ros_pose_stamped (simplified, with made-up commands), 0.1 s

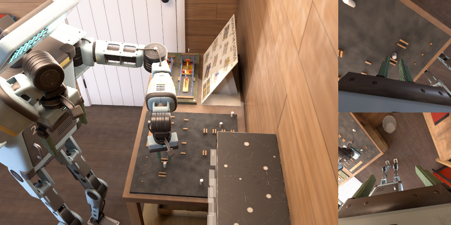R 396 -171 491, 0 0 -100, 0 -100 0, 110. L 481 145 68, 0 0 -100, -81 -59 0, 26. Base. Camera 919 -540 1124, -36 61 -70, 88 47 -5
right_pose: {position: {x: 0.3959, y: -0.1706, z: 0.4908}, orientation: {x: -1.000, y: 0.000, z: -0.001, w: 0.001}}
right_gripper: {position: 0.1100}
left_pose: {position: {x: 0.4813, y: 0.1448, z: 0.0685}, orientation: {x: -0.891, y: 0.454, z: 0.002, w: 0.001}}
left_gripper: {position: 0.0258}
base: {forward: 0.0000, left: 0.0000, turn_left: 0.000}

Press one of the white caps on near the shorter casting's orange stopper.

right_pose: {position: {x: 0.3960, y: -0.1706, z: 0.4907}, orientation: {x: -1.000, y: 0.000, z: -0.001, w: 0.001}}
left_pose: {position: {x: 0.4817, y: 0.1452, z: 0.0659}, orientation: {x: -0.891, y: 0.454, z: 0.001, w: 0.001}}
base: {forward: 0.0000, left: -0.0001, turn_left: 0.000}
